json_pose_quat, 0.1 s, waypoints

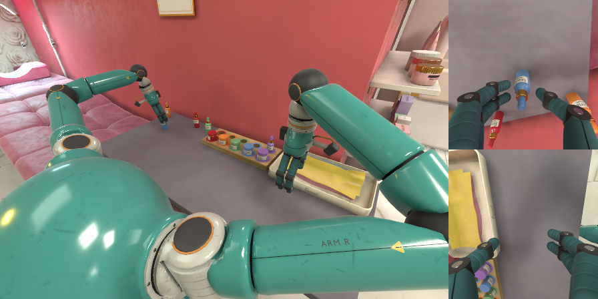R 426 -261 143, 9 -1 -100, -100 0 -9, 79, tips 0 -49 146, 12 47 146, -12 47 147. L 553 469 63, 24 -11 -97, 42 91 0, 40, tips 0 29 146, 12 -28 146, -12 -28 147. Base. Camera -10 -379 503, 65 52 -55, 61 -79 -2
{"right": {"position": [0.426, -0.261, 0.143], "rotation": [0.029, -0.705, 0.708, -0.034], "gripper": 0.079, "thumb": [0.000, -0.049, 0.146], "index": [0.012, 0.047, 0.146], "middle": [-0.012, 0.047, 0.147]}, "left": {"position": [0.553, 0.469, 0.063], "rotation": [0.129, 0.212, 0.968, -0.027], "gripper": 0.040, "thumb": [0.000, 0.029, 0.146], "index": [0.012, -0.028, 0.146], "middle": [-0.012, -0.028, 0.147]}, "base": [0.000, 0.000, 0.000]}

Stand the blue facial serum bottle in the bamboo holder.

{"right": {"rotation": [0.033, -0.705, 0.707, -0.036], "gripper": 0.078, "thumb": [0.000, -0.048, 0.146], "index": [0.012, 0.048, 0.146]}, "left": {"position": [0.553, 0.468, 0.049], "gripper": 0.041, "thumb": [0.000, 0.030, 0.146]}, "base": [0.000, 0.001, 0.000]}
